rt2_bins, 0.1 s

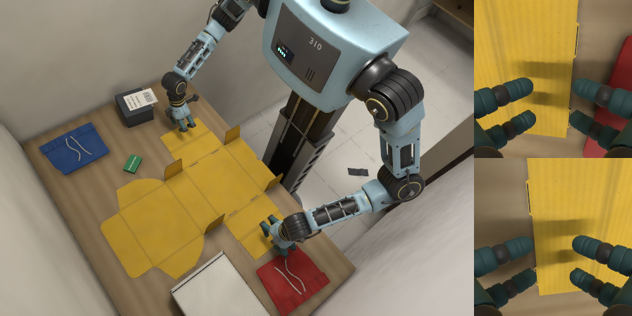R 282 -299 26, -1 16 -99, 0 99 16, 32, tips 19 -24 109, 19 24 110, -19 24 110, -19 -24 109. L 281 263 25, -1 -15 -99, 0 99 -15, 32, tips 19 24 109, 19 -24 109, -19 -24 109, -19 24 109. Base. Camera 693 360 1129, -39 -33 -86, -78 62 12

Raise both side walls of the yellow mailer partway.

0 128 128 128 128 128 128 182 128 128 128 128 128 128 128 128 128 128 128 128 128 128 128 128 128 128 182 128 128 128 128 128 128 128 128 128 128 128 128 128 128 128
